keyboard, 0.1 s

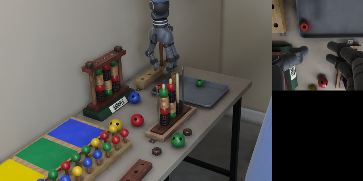R 62 688 1532, 0 100 -1, 78 0 -63, 38, tips 0 -31 177, 15 30 179, -15 30 178. Base. Camera 840, -3 46 89, 100 7 0

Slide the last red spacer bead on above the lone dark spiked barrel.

> a4 f16 w14 x1
